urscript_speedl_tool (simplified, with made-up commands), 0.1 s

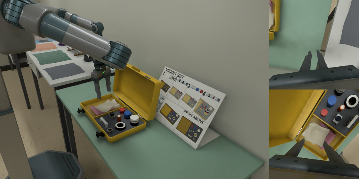R -185 636 1146, 5 100 6, -50 8 -86, 86. L -261 576 1521, 0 100 0, -81 0 59, 24. Base. Camera 743, 0 47 88, 100 -1 0

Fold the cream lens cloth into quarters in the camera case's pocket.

right: speedl(in_tool([-0.023, -0.012, 0.004, -0.14, 0.00, 0.65]), a=5)
right: rq_move(80)
left: speedl(in_tool([0.000, 0.000, 0.000, 0.00, 0.00, 0.00]), a=5)
left: rq_move(207)
set_base([0.000, 0.000, 0.00])
